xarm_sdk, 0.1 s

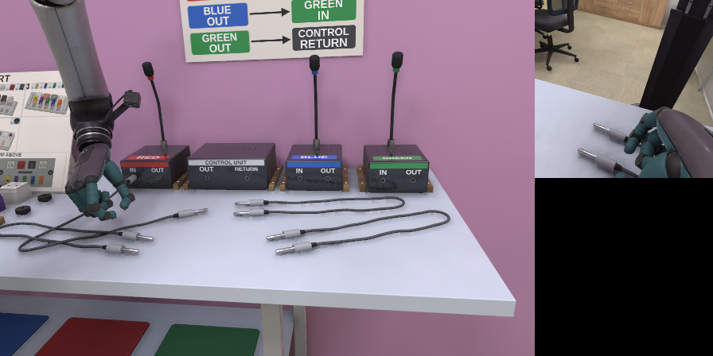R 477 -53 39, 2 -43 -90, -100 -5 0, 13, tips 17 28 106, 17 67 108, 6 44 74, -10 40 66, -21 39 60. Base. Camera -102 -515 328, 90 30 -32, 30 -95 -5
arm.set_servo_cartesian([477.2, -53.0, 38.5, 179.9, -25.8, -86.9])
arm.set_gripper_position(111)
arm.move_thumb(17.5, 27.7, 106.2)
arm.move_index(17.5, 66.9, 107.9)
arm.move_middle(6.2, 43.5, 74.2)
arm.move_ring(-9.9, 40.3, 66.1)
arm.move_little(-21.4, 38.6, 59.8)
base.move(0.0, 0.0, 0.0)

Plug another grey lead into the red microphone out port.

arm.set_servo_cartesian([473.8, -58.9, 30.0, 179.9, -25.8, -87.8])
arm.set_gripper_position(110)
arm.move_thumb(17.5, 27.5, 106.2)
arm.move_middle(6.2, 43.5, 74.3)
arm.move_ring(-9.9, 40.5, 66.1)
arm.move_little(-21.2, 38.6, 59.8)
base.move(0.1, 0.0, 0.0)
